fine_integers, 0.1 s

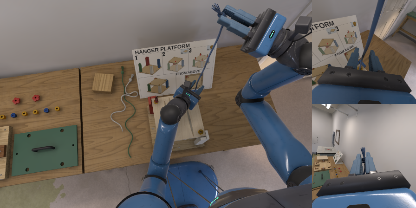R 500 -45 1557, 55 82 17, 72 -57 40, 14. L 510 -59 1130, 60 -67 -44, -74 -67 0, 32. Base. Camera 175 172 1940, 33 -5 -94, -16 -99 -1
49960,-4497,155739,-13686,-11461,-20473,1436,51022,-5867,113018,21475,-9545,13438,3189,0,0,0

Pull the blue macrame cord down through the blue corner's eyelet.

49951,-4472,155744,-13688,-11467,-20470,1105,51040,-5858,113045,21473,-9575,13438,0,-3,5,-1
